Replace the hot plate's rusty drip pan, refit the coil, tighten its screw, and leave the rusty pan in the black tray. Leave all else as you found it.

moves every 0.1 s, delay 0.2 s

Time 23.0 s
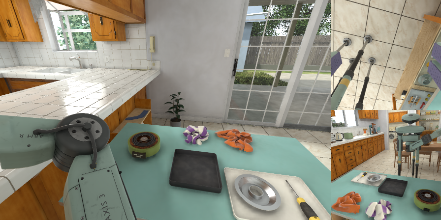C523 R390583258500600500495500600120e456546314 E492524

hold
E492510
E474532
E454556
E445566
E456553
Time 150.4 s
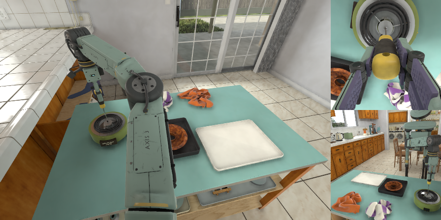C540 R424597394501600500471500596031e487556332 E478540

R500505499500560500500
R499505499500560500500
R499505499500559500500
R499505499500559500500
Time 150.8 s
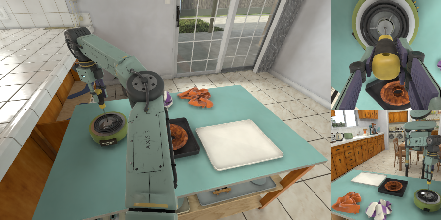C540 R424598393500600500554500584031e487554332 E478540

R499505500501561500500
R499505500500560500500
R498505501500560500500
R498505501500560500500
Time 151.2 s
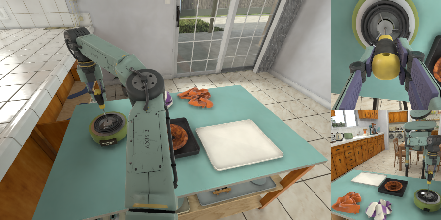C540 R424598393500600500599500515031e488553331 E478540

R498505501501560500500
R498505501501559500500
R499505501501560500500
R499505502500559500500
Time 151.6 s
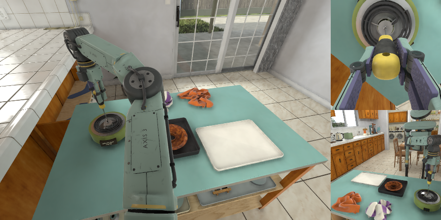C540 R423598393500600500576500435031e487551331 E478540

R499505502500555500500
R499505502500536500500
hold
hold
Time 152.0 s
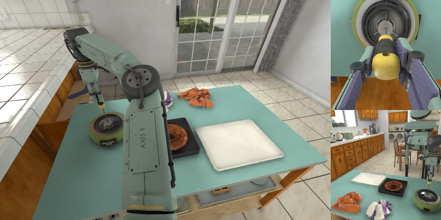C540 R423598393500600500514500401031e486550330 E478540

R500505501500501500500
R500504501
R500500501
R500495500500497500500
R500494500501477500500
R501496499501455500500
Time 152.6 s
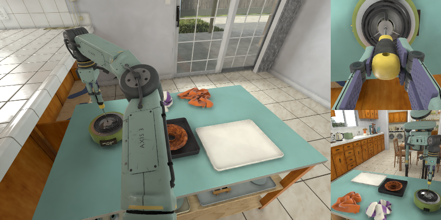C540 R423597393500600500512500401031e486549330 E478540

R501499499500443500500
R501500499499441500500
R501500499500442500500
R501500499500443500500
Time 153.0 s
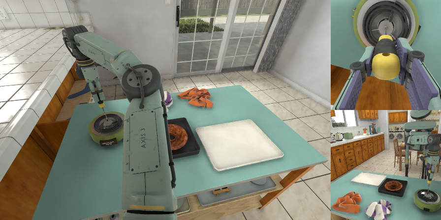C540 R423596393500600500570500429031e486550330 E478540

R502500500500442500500
R502500500500442500500
R502500501500442500500
R501500501500441500500
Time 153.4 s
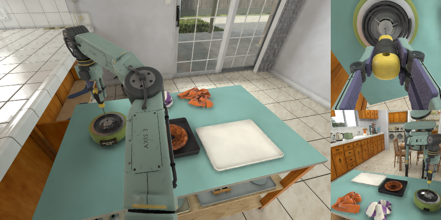C540 R424596392500600500600500505031e488552331 E478540

R501500501500442500500
R501500501500441500500
R501499502500441500500
R500500502500442500500
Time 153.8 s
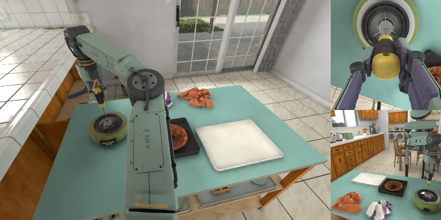C540 R424596393500600500552500585031e488554331 E478540

R499500501500441499500
R499500501500441499500
R499500501500440500500
R499500502500441500500
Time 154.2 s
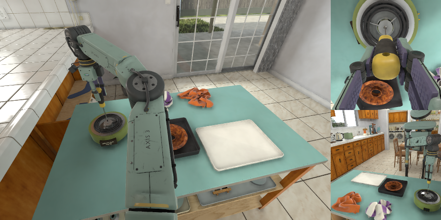C540 R424596393501600500481500598031e486555331 E478540

R499500501500441500500
R498500500500442500500
R498500500500441500500
R498502500500445500500
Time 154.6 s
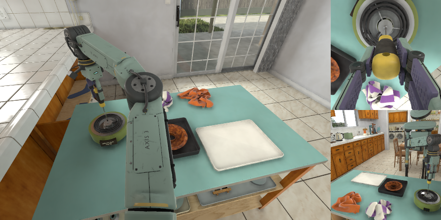C540 R424596394500600500413500550031e486556332 E478540

R499507500500466500500
R500510500500487500500
R500508500500498500500
hold
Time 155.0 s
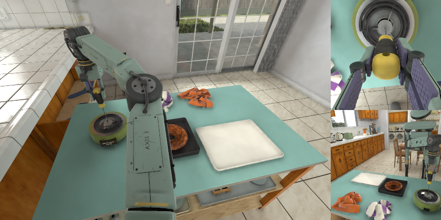C540 R423598394500600500401500489031e486557332 E478540

hold
R501507501499524500500
R502507501500547500500
R502507501500558500500
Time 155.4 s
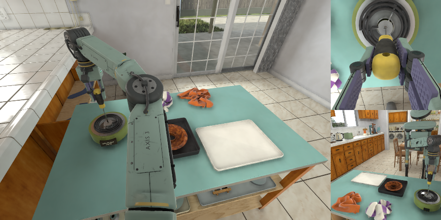C540 R423598394500600501400500491031e486557332 E478540

R502507501499558500500
R501507500499554500500
R501507500500550500500
R500507500500542500500
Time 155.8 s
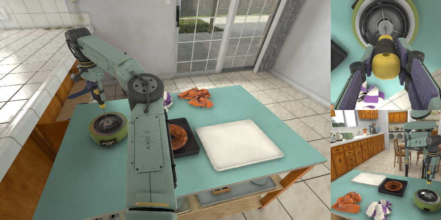C540 R424598394500600500424500565031e487556332 E478540

R500507500500533500500
R500507500500525500500
R500507500500519500500
R500507501499517500500
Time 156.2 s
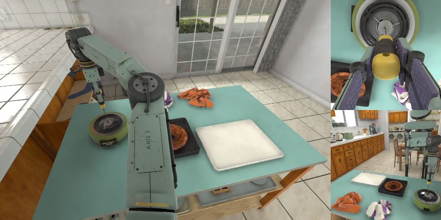C540 R424598394500600501469499595031e488556332 E478540

R500507501499516500500
R500507501500512500500
R500507500500509500500
R500507501500507500500
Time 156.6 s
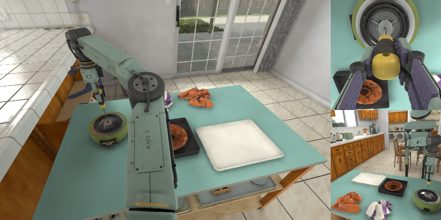C540 R424598394500600500490500600031e488555332 E478540

R500507501500507500500
R500507501500507500500
R500507501500507500500
R500507501500507500500
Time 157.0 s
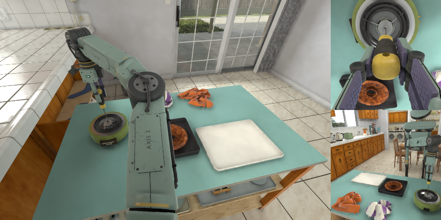C540 R424598394500600501498499600031e488555332 E478540

R500507501500507500500
R500501501500500500500
R500501501
hold
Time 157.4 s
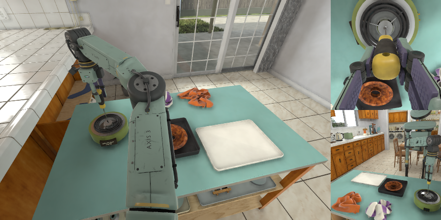C540 R424598393500600501502499600031e488555332 E478540

hold
R500501500500501500500
hold
R502493500
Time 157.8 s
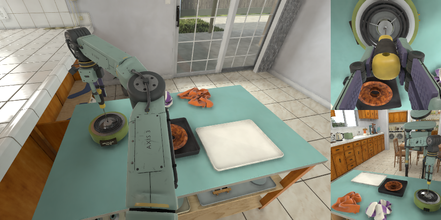C540 R424598393500600501502499600031e488555332 E478540

R505481500500501500500
R520477499502504500500
R540485496504509501500
R558500497505512502500
R565504496504513503500
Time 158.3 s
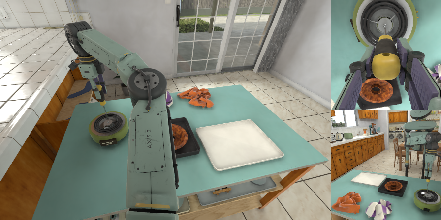C540 R430591393500600503506497600031e497551331 E478540

R565502495504513503500
R565502495504513504500
R566502495505513504500
R566503495505513503500
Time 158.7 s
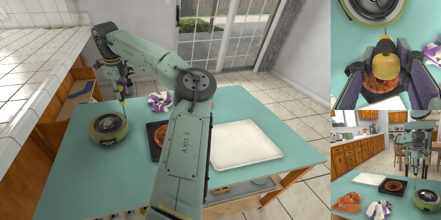C540 R456592391497599511525490596031e527550323 E478540

R565502495504513503500
R565502496504513504500
R566502496505513504500
R568502495505513503500
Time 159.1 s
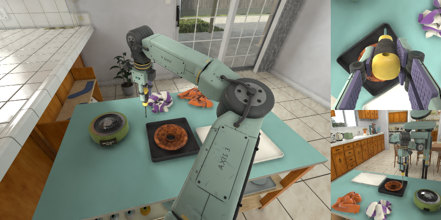C540 R484593389495598519543485589031e549552309 E478540

R566501495505513503500
R565502496505513503500
R566503496504512504500
R566503496504512506500
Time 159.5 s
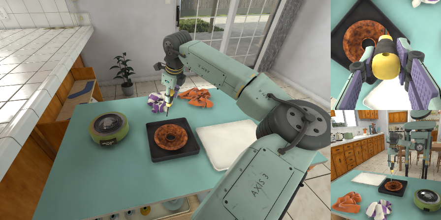C540 R512594387494596528560481577031e565555293 E478540

R566503496505512506500
R564504495505512506500
R565504495504512506500
R566504496504512507500
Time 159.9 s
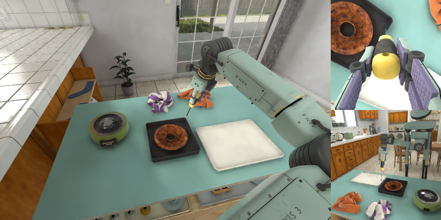C540 R540595385492593536574482564031e575562278 E478540

R566504496505512507500
R566504495505512506500
R565504495505512506500
R565504496505512506500
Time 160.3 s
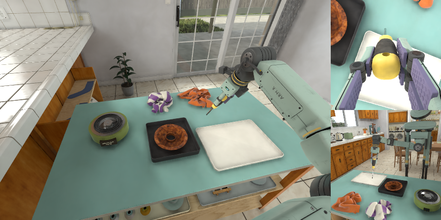C540 R568597382489589543586487549031e579568268 E478540

R564508496505512506500
R564513496505512506500
R560523496504511506500
R552533497504510506500
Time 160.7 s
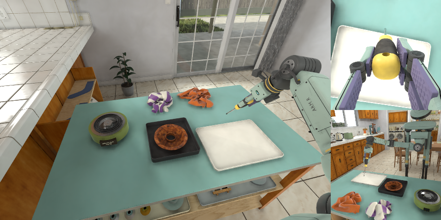C540 R596600380489585551594493533031e580574265 E478540

R540538498503507504500
R526535498502505503500
R514531499
R505529499
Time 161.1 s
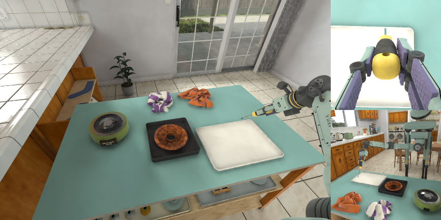C540 R616614379488581557598499521031e580583266 E478540

R502528493499500499500
R502526483497500499500
R505526477495500499500
R505530477491500499500
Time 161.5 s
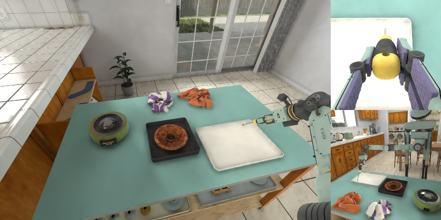C540 R619625377489581557598500519032e581589263 E478540

R503532480489500498500
R503532483489500498500
R503533487489500498500
R502533490488500498500
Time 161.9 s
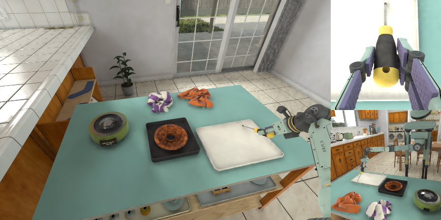C540 R621638367491587548598500519032e581591260 E478540

R501528494489500498500
R501519496491500498500
R501511498494500498500
R500505499
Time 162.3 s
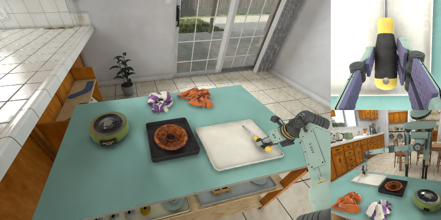C540 R621651364493594534598501519032e580592266 E478540

hold
hold
R500500500500500500500
hold
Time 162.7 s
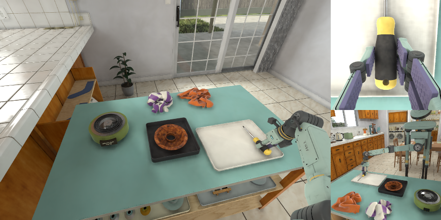C540 R621652363494595531598500519031e579592266 E478540

hold
hold
R500500500500500500521
hold
hold
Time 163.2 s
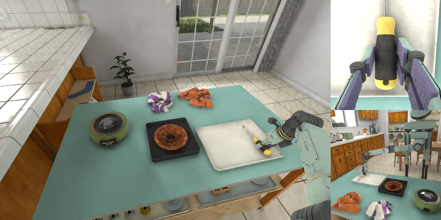C540 R621652363494595531598500519036e579592266 E478540

hold
hold
hold
R500498500
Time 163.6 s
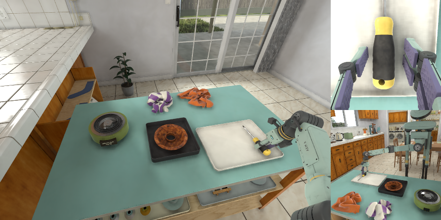C540 R621652363494595531598500519052e579592266 E478540

R500487500499500500500
R500472499499500500528
R499462498500504499500
R497460496502509498500
R494461494504520496500
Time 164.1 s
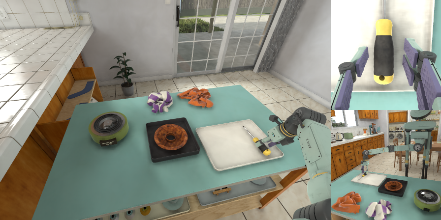C540 R621645363494595530598500519056e580587265 E478540

R492464492506531495500
R491467490507537494500
R490468489508538493500
R491472491507532494500
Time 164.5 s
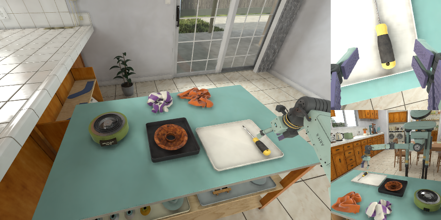C540 R619628360512593535599493484080e583578252 E478540

R493478493505525496500e499485493
R496488496502515498500e499493500
R499496499501506500500
hold
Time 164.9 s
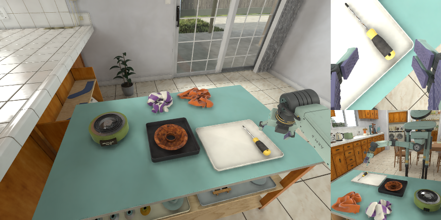C540 R615617357535588533582488444080e582571247 E478540

hold
hold
hold
hold
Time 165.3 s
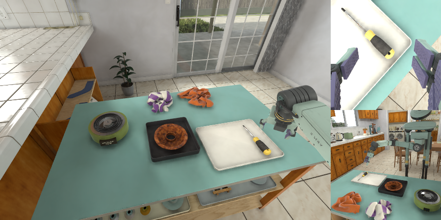C540 R615616357536588533581489442080e582570247 E478540

hold
hold
hold
hold
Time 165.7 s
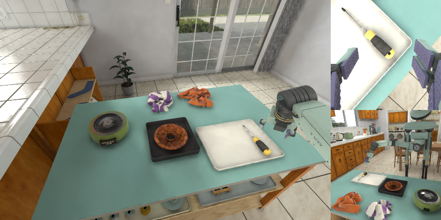C540 R615616357536588533581489442080e582570247 E478540

hold
hold
hold
hold
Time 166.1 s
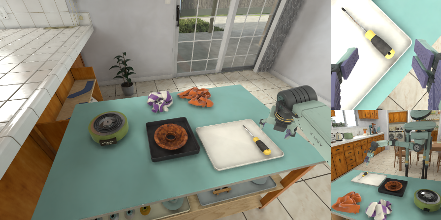C540 R615616357536588533581489442080e582570247 E478540

done
